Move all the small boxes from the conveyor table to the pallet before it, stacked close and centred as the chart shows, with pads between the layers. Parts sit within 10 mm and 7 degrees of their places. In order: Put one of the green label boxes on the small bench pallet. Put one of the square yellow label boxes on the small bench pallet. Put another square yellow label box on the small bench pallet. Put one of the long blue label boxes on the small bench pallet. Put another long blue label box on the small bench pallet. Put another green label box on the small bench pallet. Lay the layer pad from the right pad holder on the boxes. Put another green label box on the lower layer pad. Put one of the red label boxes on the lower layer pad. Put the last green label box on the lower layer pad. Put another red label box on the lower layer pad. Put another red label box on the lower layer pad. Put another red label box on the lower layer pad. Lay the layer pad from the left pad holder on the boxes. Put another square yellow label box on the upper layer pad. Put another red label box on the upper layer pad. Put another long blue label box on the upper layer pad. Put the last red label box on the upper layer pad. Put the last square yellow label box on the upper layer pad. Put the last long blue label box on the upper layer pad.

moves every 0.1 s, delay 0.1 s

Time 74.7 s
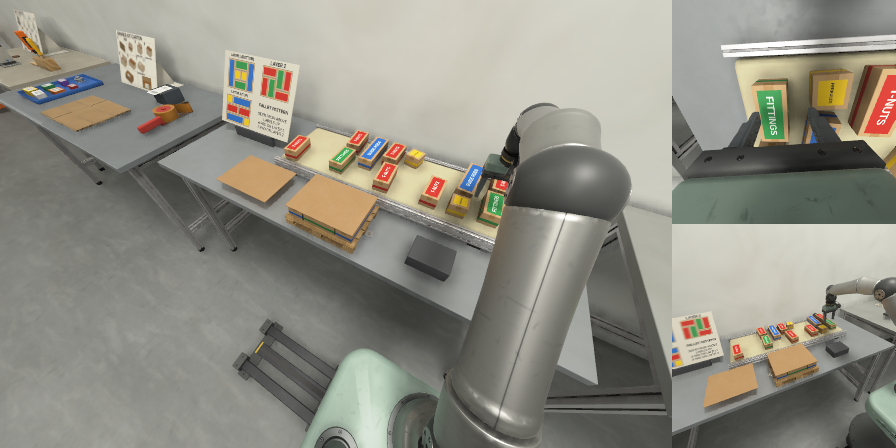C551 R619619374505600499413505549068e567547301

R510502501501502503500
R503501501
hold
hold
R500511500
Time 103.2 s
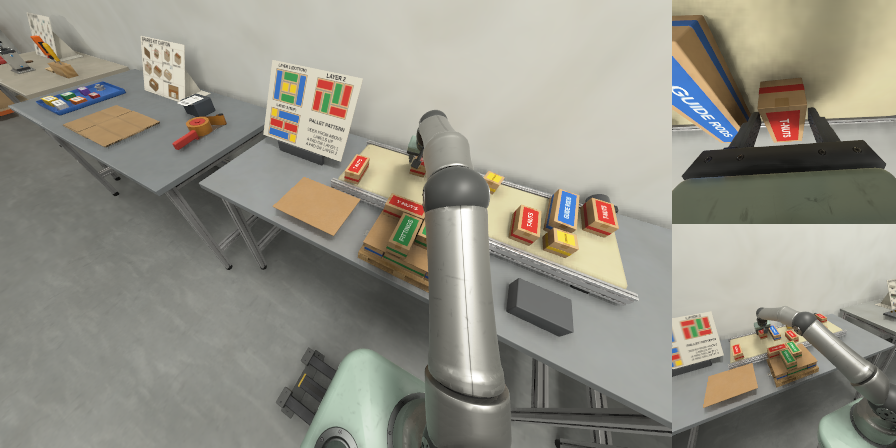C551 R580629432523587545411500545068e547564319

R500500500
hold
hold
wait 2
R500487499500499500500
R500475495500498500500
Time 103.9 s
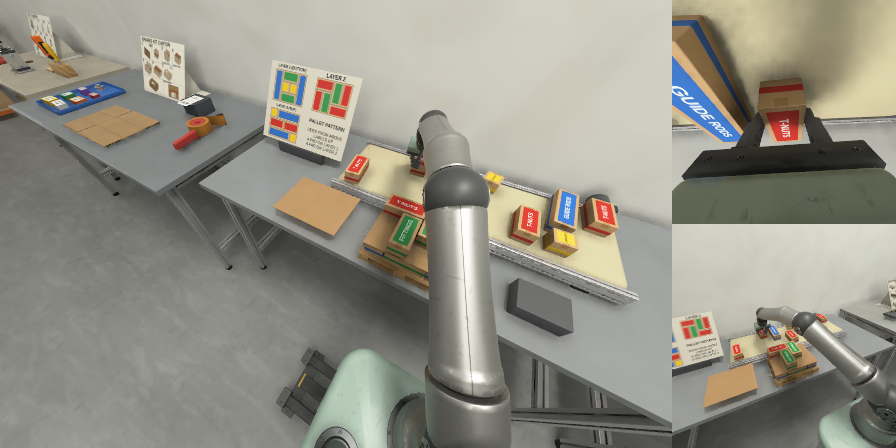C551 R580627432522587544410500545055e547564318

R497467482501493500500
R495468468500487500500
R495472458500483500500
R494482454500482500500e508457455
R493487453500482500500e509463456
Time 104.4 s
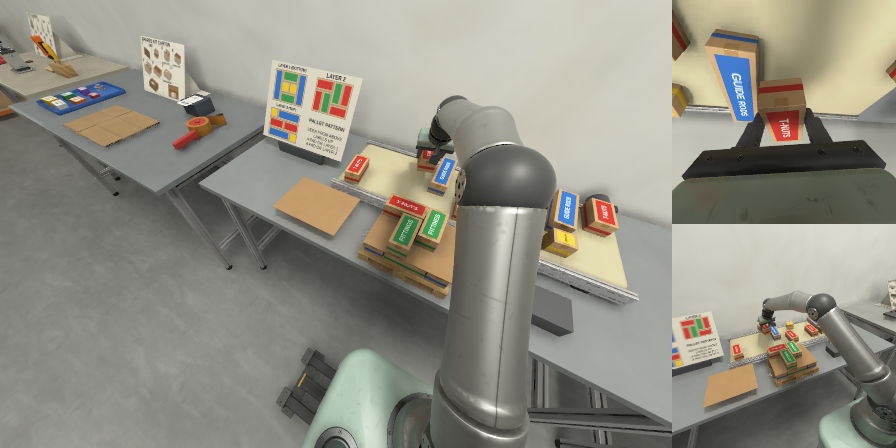C551 R577612414511586549402500521055e550541300

R493490453500481500500e512469457
R494491453499481500500e513473459
R493491453499481500500e511477460
R493491453500481500500
R493492453500482501500
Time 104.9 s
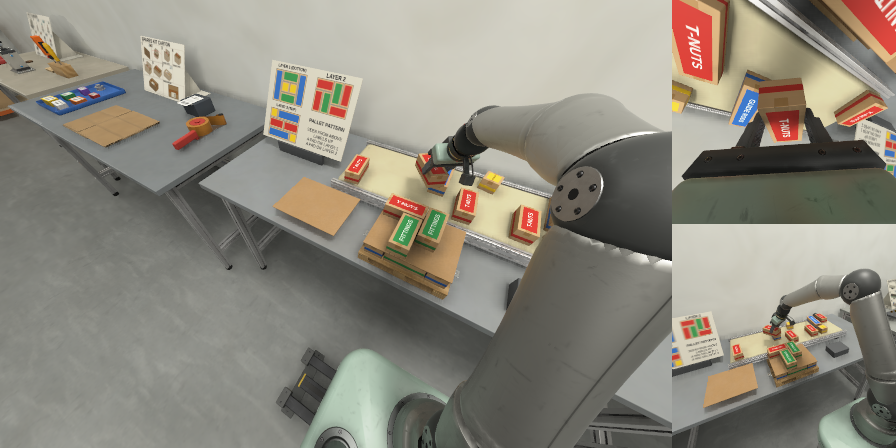C551 R573607388493586550401501485055e555527276

R494494452499482501500
R494495452499481500500
R494497452500481500500
R494499453500481501500
R494500453499481501500
